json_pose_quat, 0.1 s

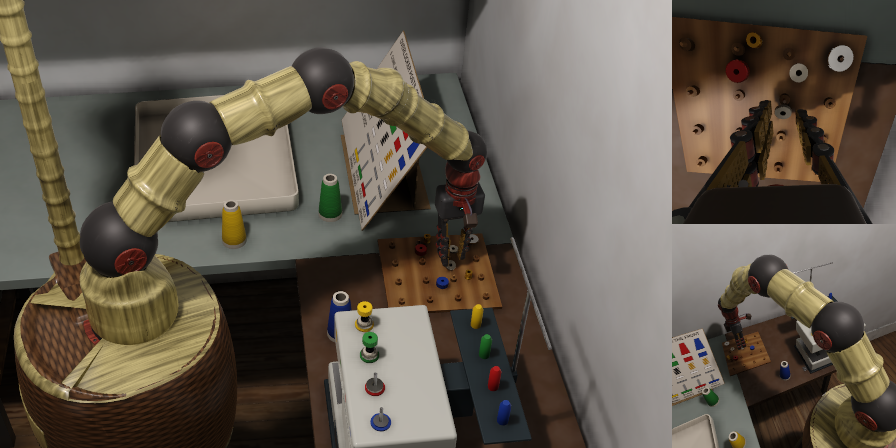R 731 6 55, -1 0 -100, 96 -26 -1, 28. Base. Camera -168 -1185 1521, 33 65 -69, 89 -46 0
{"arm": {"position": [0.731, 0.006, 0.055], "rotation": [0.004, -0.795, -0.607, 0.003], "gripper": 0.028}, "base": [0.000, 0.000, 0.000]}

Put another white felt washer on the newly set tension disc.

{"arm": {"position": [0.731, 0.005, 0.054]}}
